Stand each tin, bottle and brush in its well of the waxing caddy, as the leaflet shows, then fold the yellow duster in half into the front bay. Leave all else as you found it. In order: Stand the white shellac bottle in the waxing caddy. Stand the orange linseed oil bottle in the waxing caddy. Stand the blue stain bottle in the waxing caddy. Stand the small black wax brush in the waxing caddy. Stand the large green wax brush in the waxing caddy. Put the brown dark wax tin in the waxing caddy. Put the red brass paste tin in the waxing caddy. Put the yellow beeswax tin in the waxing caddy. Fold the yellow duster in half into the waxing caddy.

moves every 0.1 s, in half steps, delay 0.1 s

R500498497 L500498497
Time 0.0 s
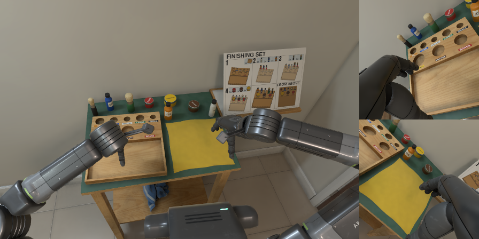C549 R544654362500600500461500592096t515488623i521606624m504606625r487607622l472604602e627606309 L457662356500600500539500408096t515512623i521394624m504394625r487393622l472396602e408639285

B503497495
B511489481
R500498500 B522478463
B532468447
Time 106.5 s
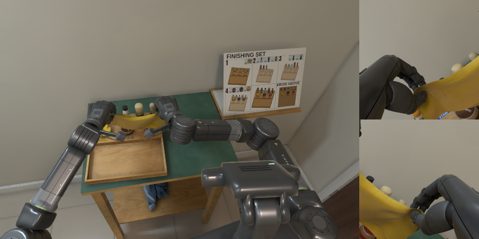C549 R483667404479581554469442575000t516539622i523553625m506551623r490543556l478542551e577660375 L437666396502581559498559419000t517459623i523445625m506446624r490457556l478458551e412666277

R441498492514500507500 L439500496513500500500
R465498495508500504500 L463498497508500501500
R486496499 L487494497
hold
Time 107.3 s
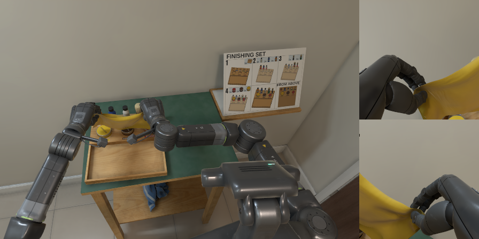C549 R473667404476577559471436571000t516539622i523553625m506551623r490543556l478542551e569660373 L427666395501577564497564423000t517459623i523445625m506446624r490457556l478458551e411667272

R506498498 L506498500
R507498499 L508498501
hold
hold
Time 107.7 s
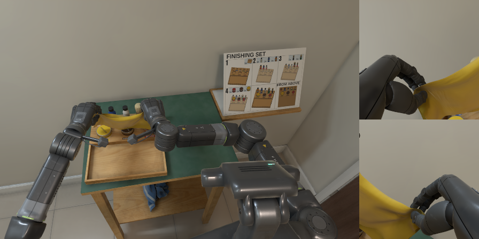C549 R474667404476577559471436571000t516539622i523553625m506551623r490543556l478542551e570660373 L428666396501577564497564423000t517459623i523445625m506446624r490457556l478458551e411667273

hold
hold
hold
hold
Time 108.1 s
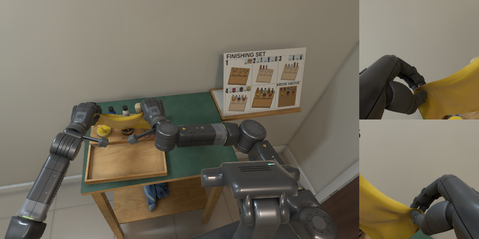C549 R474667404476577559471436571000t516539622i523553625m506551623r490543556l478542551e570660373 L428666395501577564497564423000t517459623i523445625m506446624r490457556l478458551e411667273

hold
hold
R504508492 L505506491
R506518482 L506518482499502498500
R507534471497502500500 L507534471496502498500
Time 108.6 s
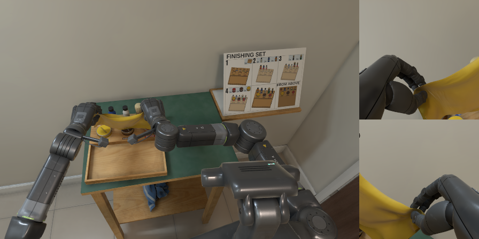C549 R474668403476577559471436571000t516539622i523553625m506551623r490543556l478542551e570662373 L428667395501577564497564423000t517459623i523445625m506446624r490457556l478458551e410668271

R509544464494502500500 L509544464494500500500
R510548455493500498500e496524495 L509548458494500502500
R511544454495500497500e496520495 L511544454494500502500
R511540451495500497500e493518495 L511538451493500501500
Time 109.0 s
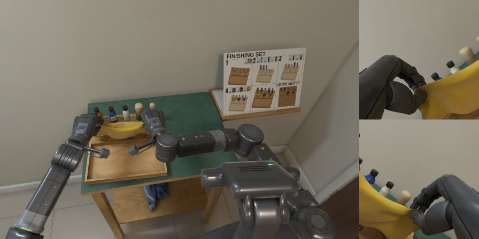C549 R475677395477579557471439573000t516539622i523553625m506551623r490543556l478542551e569666372 L430677387502579561497561421000t517459623i523445625m506446624r490457556l478458551e410669262

R509538451493500498500 L511536451492500499500
R508528460493500498500 L509528461
R507518471 L507520471496500501500
R506508485 L504508483
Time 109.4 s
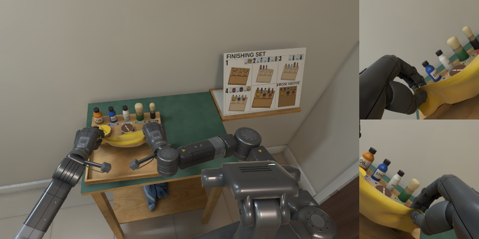C549 R477685386479582553470443576000t516539622i523553625m506551623r490543556l478542551e568670371 L431685378501582558497558418000t517459623i523445625m506446624r490457556l478458551e409668255

hold
hold
hold
hold
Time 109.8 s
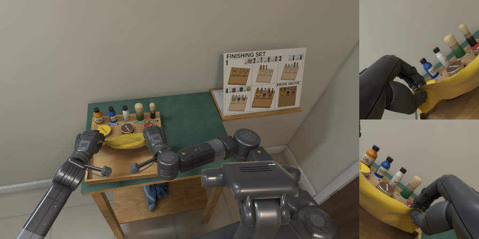C549 R477685385479582553469443576000t516539622i523553625m506551623r490543556l478542551e568671371 L432685377501582557497557418000t517459623i523445625m506446624r490457556l478458551e409668254

R504504489497500500500 L505504491497500500500
R505512481495500497500 L506512479494500500500
R506522469492500496500 L506522469490500501500
R508528462489500496500 L508528462487500500500
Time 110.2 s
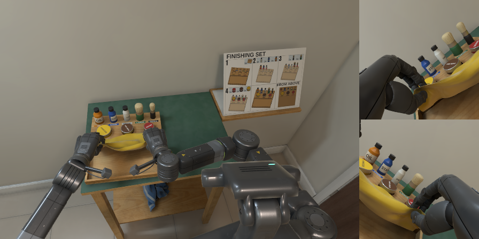C549 R478688382480584550469446578000t516539622i523553625m506551623r490543556l478542551e567672370 L432688373502584554497554416000t517459623i523445625m506446624r490457556l478458551e409667252

R508532460486500496500e489516493 L509532461487500500500
R508530462486500496500 L509530464487500500500
R507528468485500494500 L507528468486500502500
R507524474485500494500 L507524474483500501500
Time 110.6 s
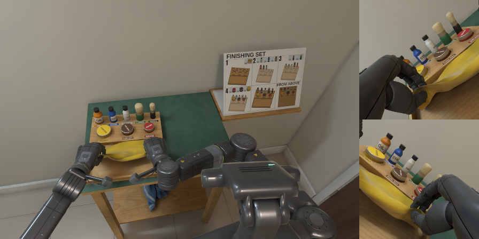C549 R479696373484590541467456583000t516539622i523553625m506551623r490543556l478542551e565676369 L433695365501590544497544410000t517459623i523445625m506446624r490457556l478458551e409665247

R505520478484500493500 L508522478480502501500
R505520478481500493500 L508520478480502501500
R505518481484500493500 L507518481483500501500
R504516483489500496500 L504514483488500502500
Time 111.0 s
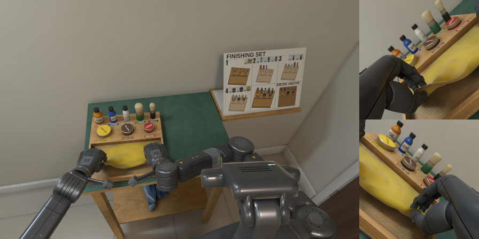C549 R480700369488594531465467588000t516539622i523552625m506551623r490543556l478542551e564679367 L434700361501594534497534406000t517459623i523445625m506446624r490457556l478458551e409665247

L505506491493500501500
L502500496
R502496499500500500500
hold
R503498500
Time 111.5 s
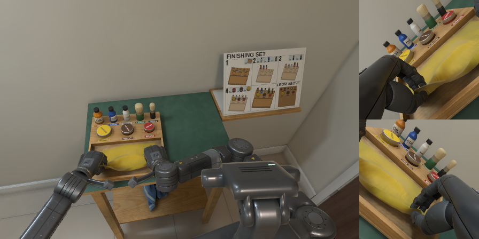C549 R480701368489595529465469588000t516539622i523552625m506551623r490543556l478542551e564680367 L434701360501595531496531405000t517459623i523445625m506446624r490457556l478458551e409665247

R503498500
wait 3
Rt501511496 Lt500489496m500506497
Rt500503499i500499499m500503500r500499502l500500501 Lt500497499i500500499m500500499r500501502l500501501
Rt499492501i501510500m500512501r500498506l501498505 Lt499509501i500492500m500491500r500502507l501501504
Rt499486502i501516500m501517502r500498509l501497506 Lt498516502i500487501m500486501r500502506l501502508
Rt499486502i500515500l501498506 Lt499516502i500488501l501502506
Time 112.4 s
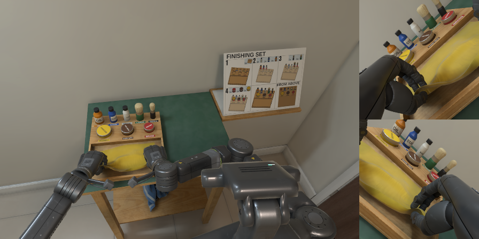C549 R480701368489595529465469588014t515533623i524561625m506562624r490541562l479539556e564680367 L434701360501595531496531405014t516466624i523437625m506437625r490460561l479460555e409665247

Ri500508500m500507501r500500504 Lr500500502l500501504
Rr500500502 Lt500503500r500500502
Rl500500501 Lr500500502
R503496497 L502494499r500500502
R503486495 L503486495r500500502
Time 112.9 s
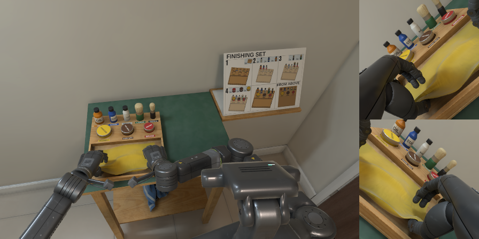C549 R480701368489595529465469588030t515525624i524569625m506569625r490540566l479539559e564680367 L434701360501595531496531405029t515475624i523431625m506431626r490460564l478461559e409665247

R502476490497500500500 L502476490498500501500
R504468486e488476502 L504468486497500500500
R504464483496500498500e490460506 L504462486496500501500
R504458483493500498500e491448508 L506458485493500501500
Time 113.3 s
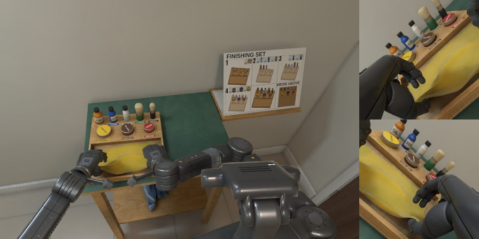C549 R480697366489596527465471589030t515524624i524569625m506569625r490540566l479539559e562675368 L435696358501596529497529404029t515475624i523431625m506431626r490460566l478461559e409663246

R504454483492500496500e491442508 L507454484490500501500
R504446486489500496500e491428508 L507446486490500501500
R504434489488500495500e495412507 L505434488488500502500e497486521
R504416492486500496500e500394503 L504416492486500502500e497482537
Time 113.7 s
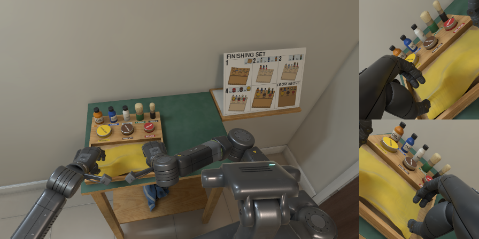C549 R481685363492598520464479591030t515524624i524569625m506569625r490540566l479539559e561661369 L435685355500598522496522402029t515475624i523431625m506431626r490460566l478461559e409661248

R503404495485500494500e500380494 L503404495484500500500
R502404496485500494500e507384489 L505404496484500500500
R503416497488500495500e506406485 L505416496486500502500
R503438497492500496500e504434486 L505436496490500501500
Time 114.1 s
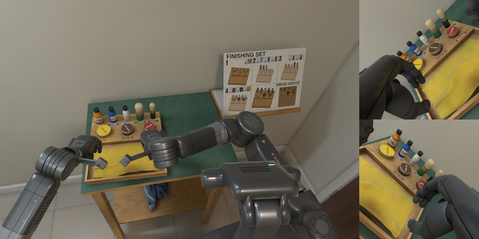C549 R481669361496599511463488592030t515524624i524569625m506569625r490540566l479539559e562638368 L436669353500599513497513401029t515475624i523431625m506431626r490460566l478461559e408657259

R503462497494500500500e502462490 L503462497493500501500
L502482499
R503492497
hold
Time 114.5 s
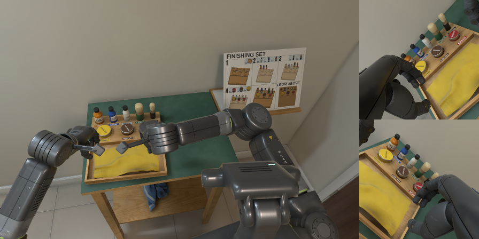C549 R481662361497600508463492593030t515524624i524569625m506569625r490540566l479539559e563633366 L436662353500600508496508400029t515475624i523431625m506431626r490460566l478461559e409655263

hold
hold
hold
hold
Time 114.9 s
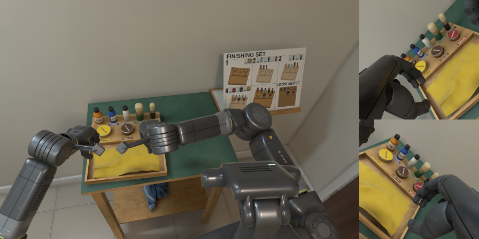C549 R481662361497600508463492593030t515524624i524569625m506569625r490540566l479539559e563633367 L436662353500600508496508400029t515475624i523431625m506431626r490460566l478461559e409655263

hold
hold
hold
hold
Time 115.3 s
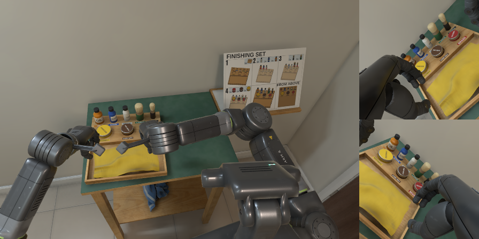C549 R481662361497600508463492593030t515524624i524569625m506569625r490540566l479539559e563633367 L436662353500600508496508400029t515475624i523431625m506431626r490460566l478461559e409655263

done
